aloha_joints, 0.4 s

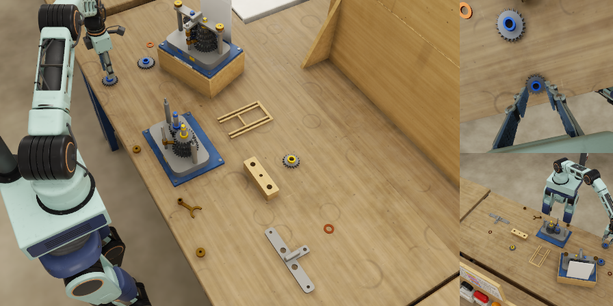R joints -62 66 2 60 -2 54 64, 322 573 63, -1 0 -100, 1 -100 0, 42. Torso joints 451. Base. Camera 86 -751 1301, 29 50 -81, 87 -50 0
[-1.078, 1.151, 0.041, 1.053, -0.042, 0.946, 1.114, 0.31, 0.451, 0.000, 0.000, 0.000]

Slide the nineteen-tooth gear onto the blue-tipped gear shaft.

[-1.083, 1.208, 0.039, 1.027, -0.042, 0.914, 1.118, 0.31, 0.451, 0.000, 0.000, 0.000]
